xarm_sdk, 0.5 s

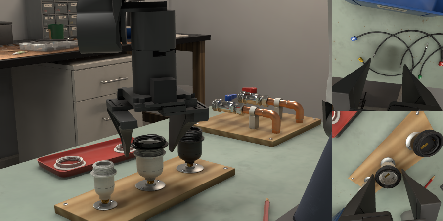R 306 -125 73, 0 -1 -100, -53 -85 1, 63. L 399 296 113, -4 -1 -100, 6 100 -1, 75. Camera -159 357 288, 65 -73 -24, -75 -66 -2
right.set_servo_cartesian([305.9, -125.1, 72.9, 179.4, -0.3, -31.8])
right.set_gripper_position(718)
left.set_servo_cartesian([398.8, 296.4, 113.3, -179.2, -2.1, 176.4])
left.set_gripper_position(850)

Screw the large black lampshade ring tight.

right.set_servo_cartesian([304.2, -125.8, 72.6, 179.1, -0.2, -29.7])
right.set_gripper_position(569)
left.set_servo_cartesian([398.8, 296.2, 113.3, -179.2, -2.1, 176.4])
